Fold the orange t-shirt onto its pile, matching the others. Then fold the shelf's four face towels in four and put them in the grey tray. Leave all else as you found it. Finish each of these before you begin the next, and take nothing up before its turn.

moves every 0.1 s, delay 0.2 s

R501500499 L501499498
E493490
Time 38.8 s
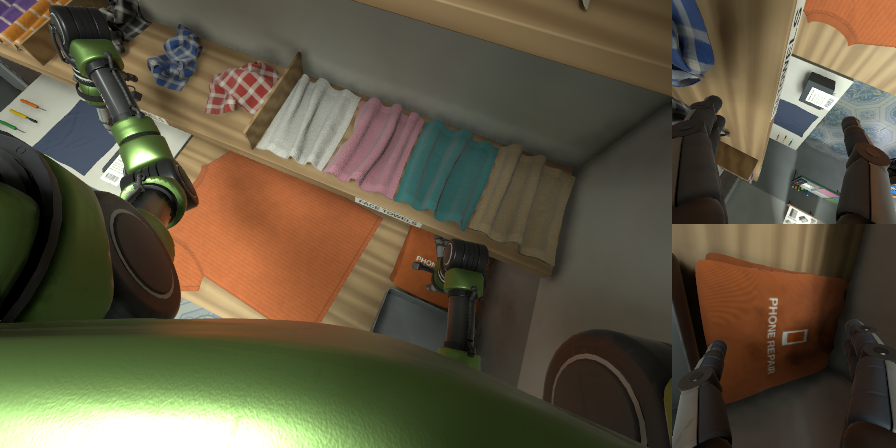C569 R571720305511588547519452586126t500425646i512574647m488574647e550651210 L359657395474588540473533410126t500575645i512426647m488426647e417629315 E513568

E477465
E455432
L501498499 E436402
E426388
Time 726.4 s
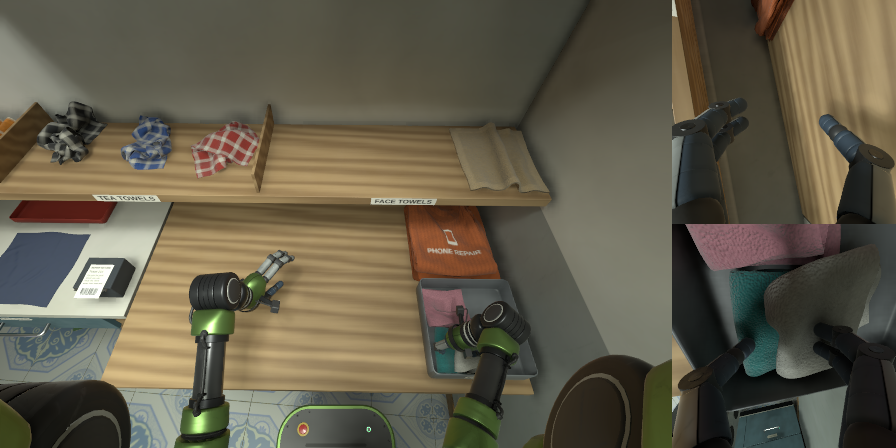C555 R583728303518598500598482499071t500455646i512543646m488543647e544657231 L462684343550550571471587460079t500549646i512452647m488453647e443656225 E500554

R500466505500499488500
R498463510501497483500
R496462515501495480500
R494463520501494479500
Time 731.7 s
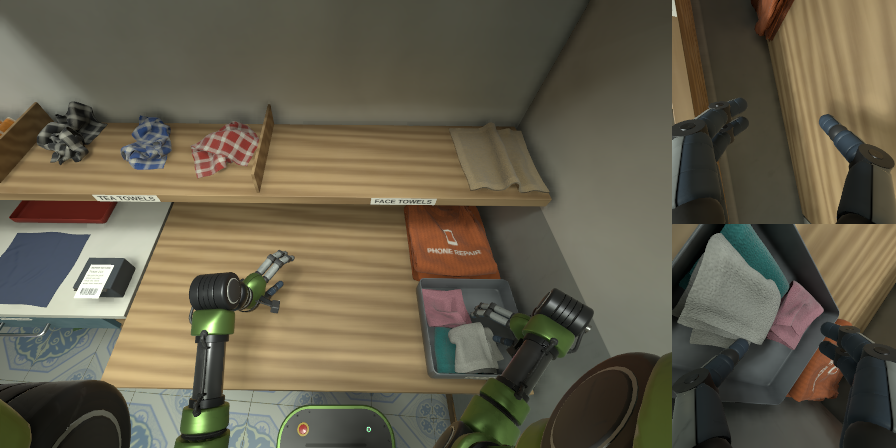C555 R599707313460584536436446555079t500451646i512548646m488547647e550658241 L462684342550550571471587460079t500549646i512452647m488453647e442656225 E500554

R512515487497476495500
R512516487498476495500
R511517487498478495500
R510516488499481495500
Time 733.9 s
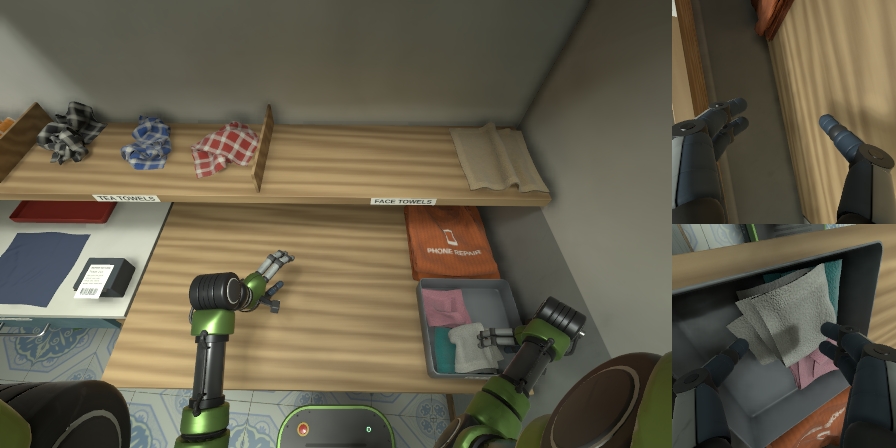C555 R607722304458590507411457515079t500451646i512548646m488547647e552658243 L462684342550550571471587460079t500549646i512452647m488453647e442656225 E500554

R499519499
R499516499
R500513499
R500509499
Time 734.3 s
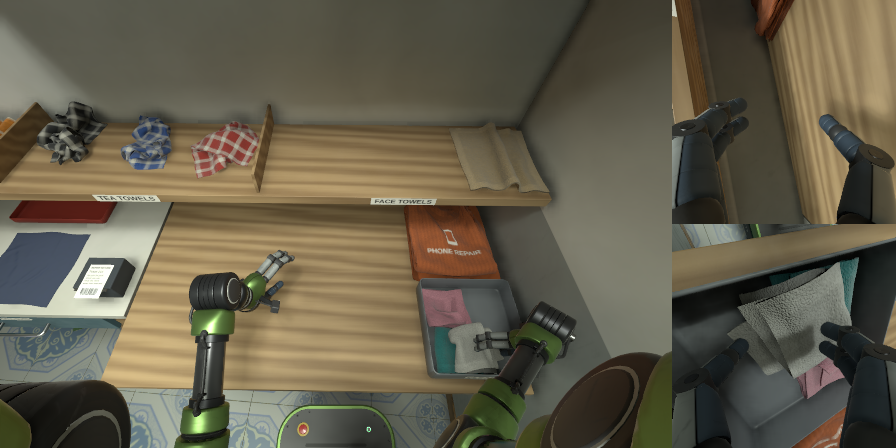C555 R607728303459591507410459515079t500451646i512548646m488547647e552658243 L462684342550550571471587460079t500549646i512452647m488453647e442656225 E500554

hold
hold
hold
hold
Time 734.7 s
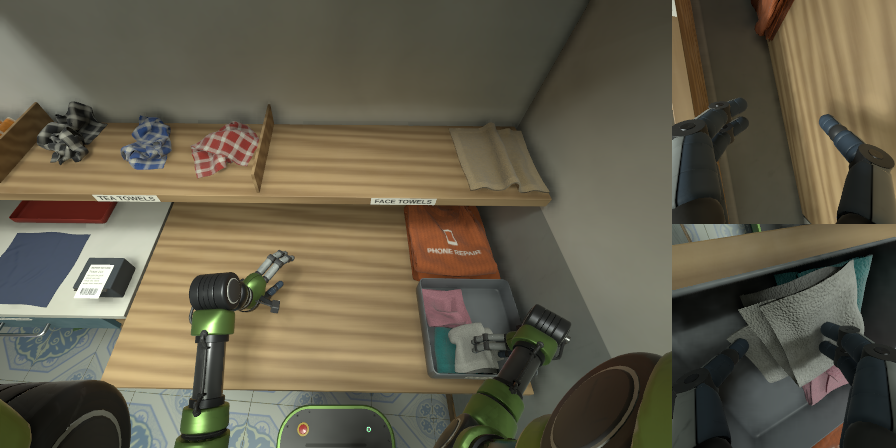C555 R607731303459591507410459515079t500451646i512548646m488547647e552658243 L462684342550550571471587460079t500549646i512452647m488453647e442656225 E500554

hold
R499500499
hold
hold
hold
hold
R500500499
hold
hold
hold
hold
hold
hold
hold
hold
hold
hold
R499500499
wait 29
Rt500501500
hold
hold
hold
hold
Rt500499500
hold
hold
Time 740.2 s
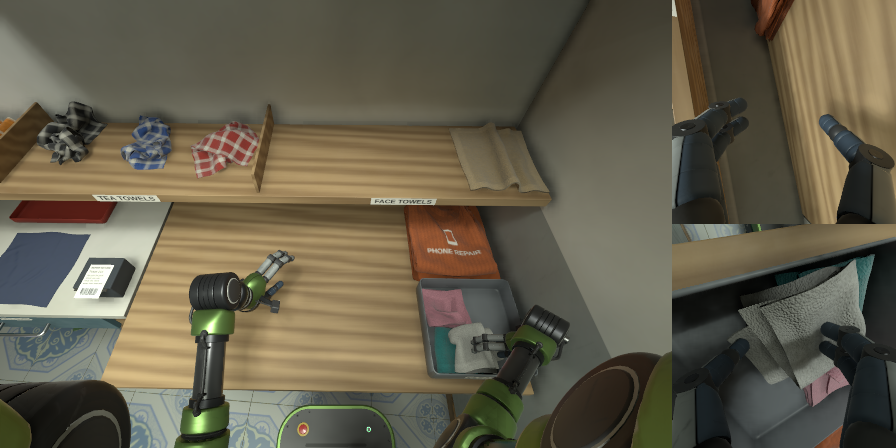C555 R607732303460591507410459515079t500452645i512548646m488547647e552658243 L462684342550550571471587460079t500549646i512452647m488453647e442656225 E500554

hold
R500500498
R500501497
R499501495
R499500493
R499500492
R499500491
R499500490t500499500
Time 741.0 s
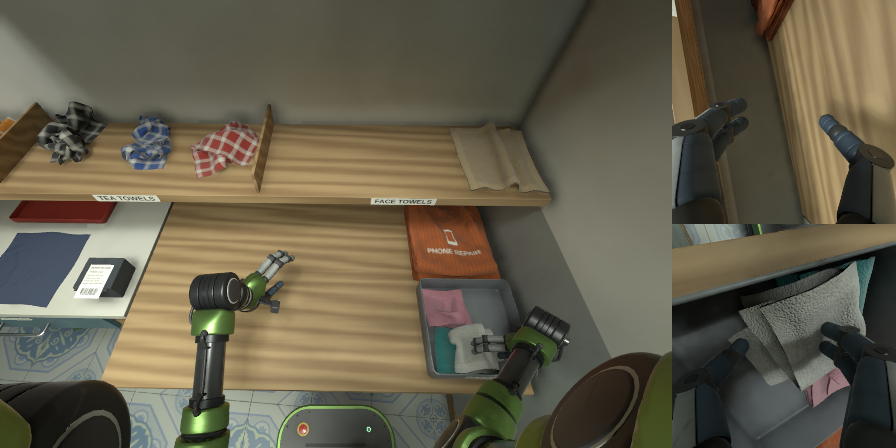C555 R607732302460591507410459515079t500452645i512548646m488547647e551658243 L462684342550550571471587460079t500549646i512452647m488453647e443656225 E500554

R499500490
R499500490
R499501490
R499500490
